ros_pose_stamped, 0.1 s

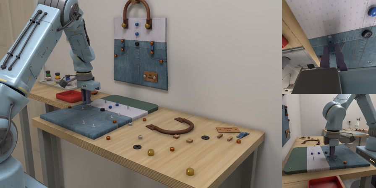R 557 247 47, 0 0 -100, -1 -100 0, 14. Camera -172 -667 393, 74 62 -27, 64 -77 -1
pose: {position: {x: 0.5575, y: 0.2473, z: 0.0466}, orientation: {x: -1.000, y: 0.004, z: -0.002, w: 0.002}}
gripper: {position: 0.0136}

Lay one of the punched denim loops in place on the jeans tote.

pose: {position: {x: 0.5576, y: 0.2473, z: 0.0455}, orientation: {x: -1.000, y: 0.004, z: -0.002, w: 0.002}}
gripper: {position: 0.0000}
